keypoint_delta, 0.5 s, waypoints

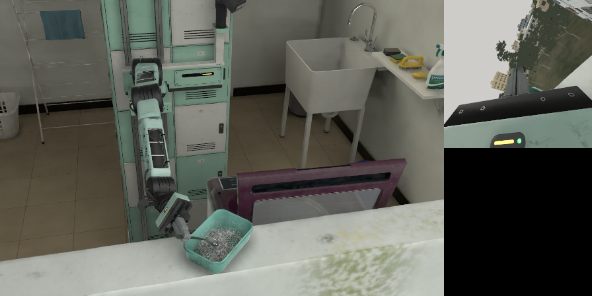R -77 907 896, 39 -4 -92, -51 82 -25, 1. Camera 2211, 1 57 82, 100 -2 0

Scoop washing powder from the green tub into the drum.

R500509498498499501503491503
